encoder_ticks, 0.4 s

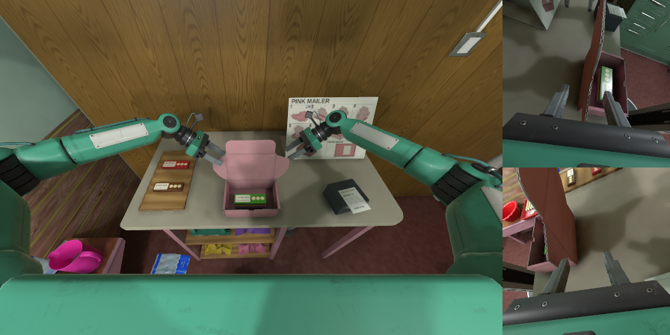R joints 68 44 -76 81 125 -68 -64, 637 -162 1002, -15 77 -62, 98 3 -20, 56. L joints 79 49 -92 97 129 -53 -56, 584 121 1030, -10 -77 -63, -98 -2 18, 56. Torso joints 721. Base. Head 0 50. Camera 135 0 1507, 64 0 -77, 0 -100 0
2819,2554,1178,2965,3470,1273,1322,56,2944,2608,1004,3148,3515,1447,1410,56,721,0,0,2048,2048,2616

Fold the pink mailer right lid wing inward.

2813,2538,1169,2983,3454,1305,1343,56,2930,2570,992,3145,3493,1483,1426,56,721,0,0,2048,2049,2616
